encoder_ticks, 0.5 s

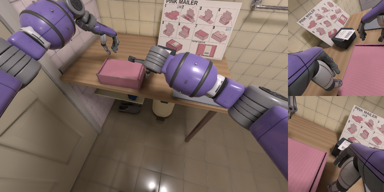R joints 90 15 -74 86 20 -75 84, 625 39 889, 19 18 -96, 97 -19 15, 49, tips 15 15 124, 21 78 126, 4 79 126, -12 80 122. L joints 102 32 -56 47 87 -70 -41, 686 234 951, -1 0 -100, -68 73 0, 14, tips 15 -32 124, 21 -61 125, 4 -62 125, -13 -62 122. Torso joints 414. Base. Head 7 53. Camera 166 9 1286, 60 7 -79, 12 -99 0
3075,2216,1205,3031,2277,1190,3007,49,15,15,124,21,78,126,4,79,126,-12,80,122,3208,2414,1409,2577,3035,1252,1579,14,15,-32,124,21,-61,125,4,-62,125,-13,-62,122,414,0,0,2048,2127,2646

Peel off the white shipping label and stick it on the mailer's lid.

3086,2163,1115,3012,2059,1093,3109,29,15,25,124,21,68,125,4,68,125,-12,70,122,3209,2414,1409,2577,3035,1251,1579,14,15,-32,124,21,-61,125,4,-62,125,-13,-62,122,413,0,0,2048,2128,2646
